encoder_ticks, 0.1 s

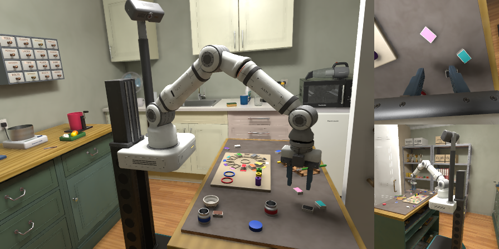R joints 21 49 78 0 53 -95, 660 -225 82, -1 1 -100, 96 -26 -1, 46. Torso joints 560. Base. Camera 586 -1019 486, -35 91 -24, 94 34 -7
2282,2610,2940,2050,2652,962,46,560,0,0,2048

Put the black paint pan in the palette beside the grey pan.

2307,2672,2839,2047,2685,921,46,560,0,0,2048
